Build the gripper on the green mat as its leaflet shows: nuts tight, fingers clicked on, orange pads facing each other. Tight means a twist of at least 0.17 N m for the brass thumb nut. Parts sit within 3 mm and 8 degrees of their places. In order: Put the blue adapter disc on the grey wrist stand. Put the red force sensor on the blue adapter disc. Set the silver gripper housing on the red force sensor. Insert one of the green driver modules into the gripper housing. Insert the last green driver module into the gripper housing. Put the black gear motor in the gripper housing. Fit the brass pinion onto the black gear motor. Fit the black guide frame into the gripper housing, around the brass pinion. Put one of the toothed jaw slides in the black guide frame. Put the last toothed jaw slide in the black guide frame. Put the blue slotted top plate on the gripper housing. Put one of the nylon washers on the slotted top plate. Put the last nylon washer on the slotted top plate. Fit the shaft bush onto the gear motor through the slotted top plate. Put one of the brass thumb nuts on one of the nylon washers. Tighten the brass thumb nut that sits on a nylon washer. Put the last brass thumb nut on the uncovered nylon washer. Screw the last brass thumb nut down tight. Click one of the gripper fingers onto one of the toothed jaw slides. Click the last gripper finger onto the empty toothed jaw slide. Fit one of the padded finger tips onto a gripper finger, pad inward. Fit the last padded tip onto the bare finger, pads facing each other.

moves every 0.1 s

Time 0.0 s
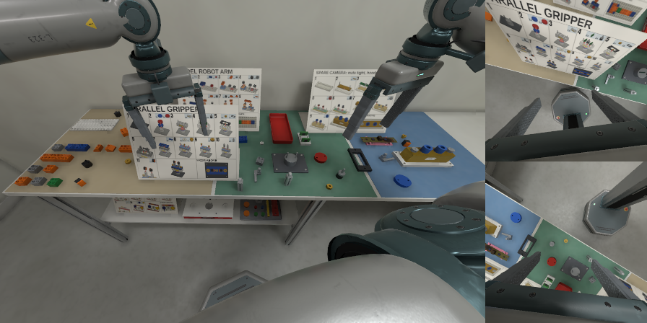C549 R586578347500600500407500463128e650545303 L456582342500600500593500537128e383519298 E478550

R500499498 L499499498
L489499493
L472498486
L452497477500499500500
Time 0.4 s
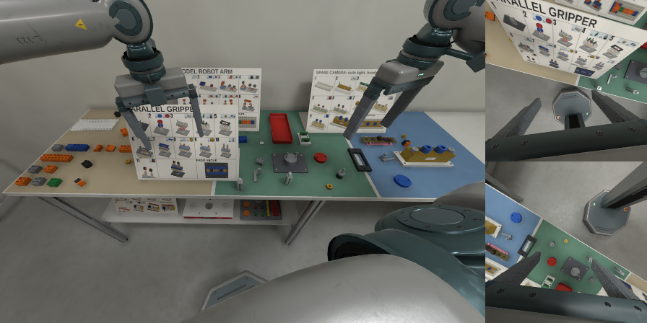C549 R586578347500600500407500463128e650545303 L453582341500600500593500537128e380519296 E478550

L434496469
L424495463500498500500e442506445
L419495461e442507438
L418495460500498500500e446508434
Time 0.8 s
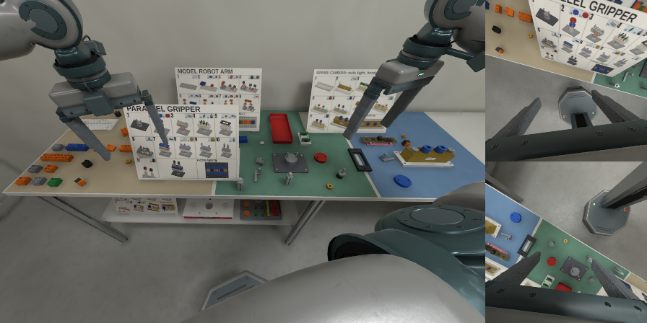C549 R586578347500600500407500463128e651545303 L428580330500600501592499539128e363521281 E478550

L418495460e450513432
L418495460e455514430
L418495460499499500500e461515429
L418495460499498501500e466516429
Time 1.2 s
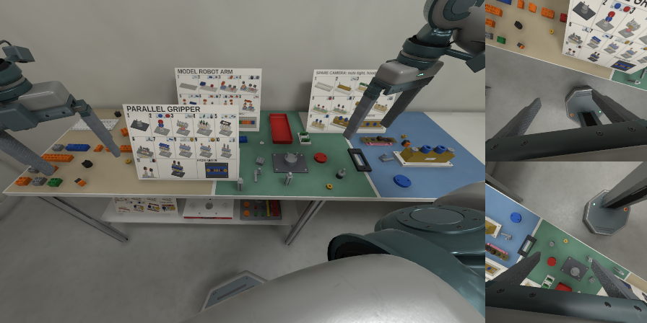C549 R586578347500600500407499463128e651544303 L406579319501600501592499540128e347525258 E478550

L417495460e472516430
L418495461500498501500e477517432
L419495461e482517435
L425496463e487516442
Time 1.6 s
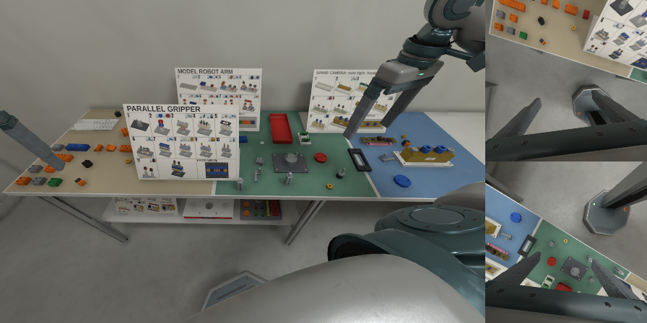C549 R586578347500600500407500463128e651545303 L377578306501600501591499541128e339530235 E478550

L432496467500499501500e491514451
L444497473499499501500e494512462
L455497479e497507473
L470498485499499501500
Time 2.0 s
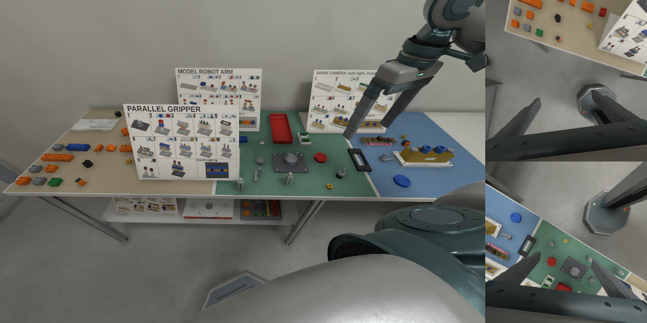C549 R586578347500600500407500463128e651545304 L360577298501600500591499542128e336535221 E478550

L483498491
L493498496
hold
hold
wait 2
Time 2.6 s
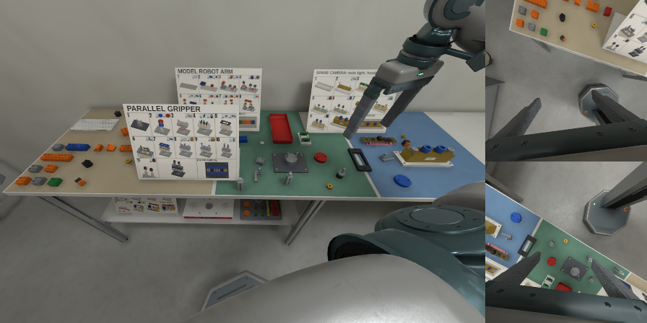C549 R586578347500600500407500463128e651545304 L356576296500600500590500543128e336535218 E478550

hold
L501499498
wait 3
E503500
L500499499 E521497
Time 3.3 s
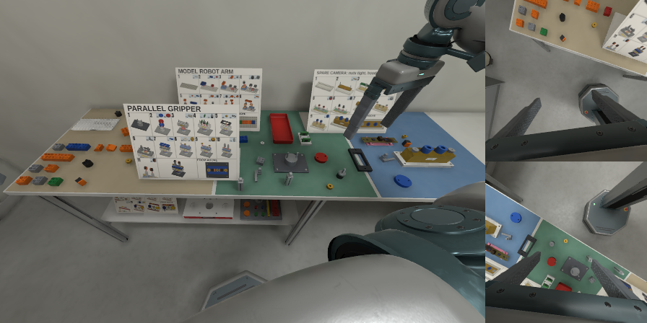C549 R587578347500600500407500464128e651545303 L356576297500600500591500542128e336535219 E478549

E548492
E573488
E581487
E566489
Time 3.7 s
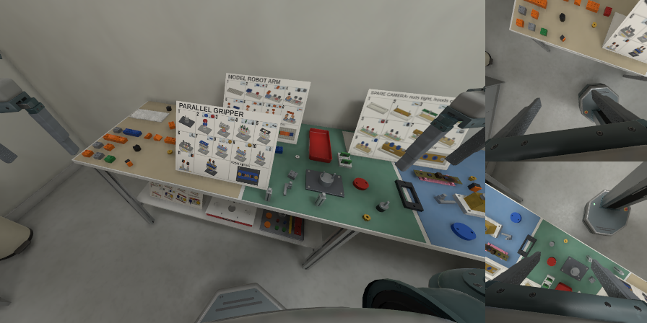C547 R615579317500600500400500491128e664546258 L380577334500600500599500515128e338536264 E494547

hold
hold
hold
hold
hold
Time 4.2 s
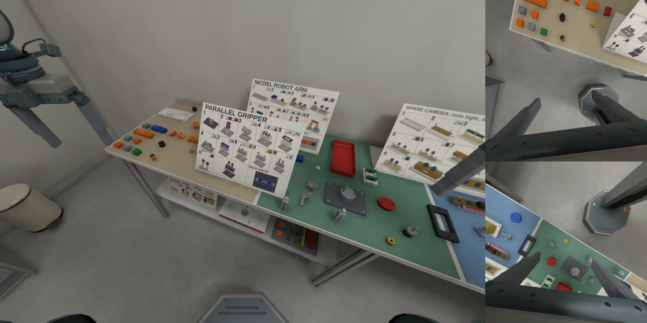C546 R622579306500600500400500500128e666546242 L390577344500600500600500506128e342536279 E500546

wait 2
B501500497
B505501488
B510503474
B516504461
